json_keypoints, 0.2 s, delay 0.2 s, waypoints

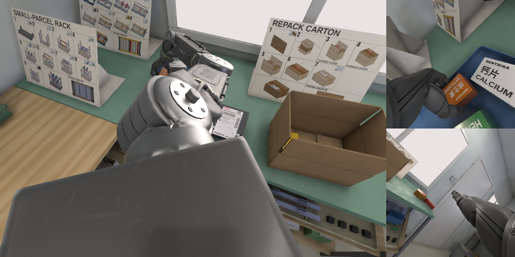R 504 -341 958, 56 31 -77, 67 36 64, 25, tips 47 87 63, 22 121 82, 4 129 85, -15 122 82, -34 104 71. L 115 760 847, 7 -12 -99, 83 -54 12, 40, tips 14 -12 104, 18 -64 105, 3 -64 105, -11 -64 102, -23 -60 92. Base. Head 75 57. Camera 70 66 1437, 14 53 -83, 97 -26 0
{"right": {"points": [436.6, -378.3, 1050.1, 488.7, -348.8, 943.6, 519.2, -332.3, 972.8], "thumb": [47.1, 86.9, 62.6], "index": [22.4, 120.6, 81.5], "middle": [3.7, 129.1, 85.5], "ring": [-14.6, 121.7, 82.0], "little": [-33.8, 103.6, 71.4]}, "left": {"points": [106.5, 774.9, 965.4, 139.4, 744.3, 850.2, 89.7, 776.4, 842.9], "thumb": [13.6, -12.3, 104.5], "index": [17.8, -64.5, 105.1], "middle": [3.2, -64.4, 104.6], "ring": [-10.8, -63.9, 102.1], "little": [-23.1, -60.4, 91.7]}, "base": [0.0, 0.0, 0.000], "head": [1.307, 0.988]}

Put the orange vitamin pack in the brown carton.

{"right": {"points": [437.3, -376.4, 1050.0, 489.7, -347.0, 943.8, 519.7, -330.7, 972.4], "thumb": [47.0, 87.0, 62.6], "index": [22.4, 120.1, 81.5], "ring": [-15.2, 121.1, 82.2]}, "left": {"points": [109.1, 774.9, 975.2, 137.5, 747.3, 859.7, 99.7, 771.6, 853.5], "thumb": [11.5, -25.8, 102.4], "index": [17.4, -55.0, 104.0], "middle": [3.2, -59.7, 104.4], "ring": [-10.5, -61.7, 102.0], "little": [-22.8, -59.8, 91.6]}, "base": [0.1, -0.2, 0.001]}
